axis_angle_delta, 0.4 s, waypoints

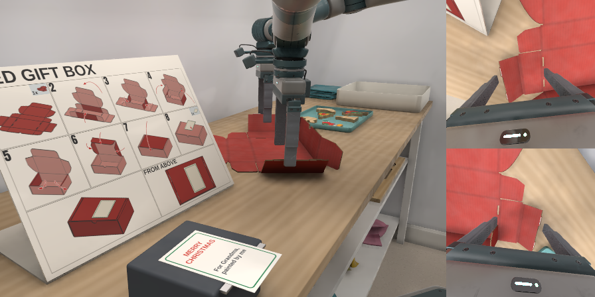R 680 -132 58, -2 4 -100, 43 -90 -4, 128. L 519 210 58, 2 -4 -100, 43 -90 4, 128. Base. Camera 299 1039 315, 39 -87 -29, -91 -41 0

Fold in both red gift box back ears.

right position: 7.2 3.2 1.0; rotation: -0.85 -0.53 0.06 0.7; gripper: 11.2
left position: 7.0 3.7 0.9; rotation: 0.75 0.66 0.07 0.5; gripper: 10.8
